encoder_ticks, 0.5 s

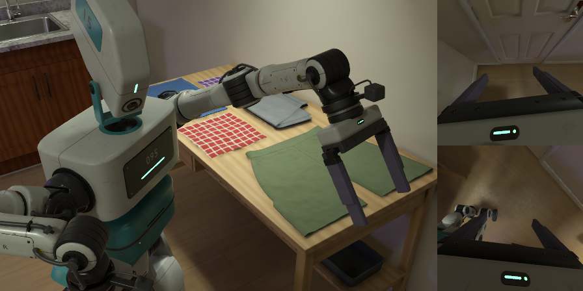R joints 13 125 -3 119 125 -83 22, 313 -400 1073, 0 0 -100, 0 -100 0, 128. L joints 120 -9 -86 25 -84 82 -167, 670 -34 1255, 53 -23 -82, -40 -92 0, 128. Torso joints 353. Base. Camera 693 -725 1771, -38 76 -53, 90 44 -2
2194,3472,2011,3401,3476,1101,2295,128,3411,1947,1067,2327,1092,2981,149,128,353,0,0,2048

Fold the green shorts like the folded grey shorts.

2189,3473,2016,3401,3477,1102,2297,128,3411,1953,1067,2335,1092,2980,150,128,353,11,1,2172
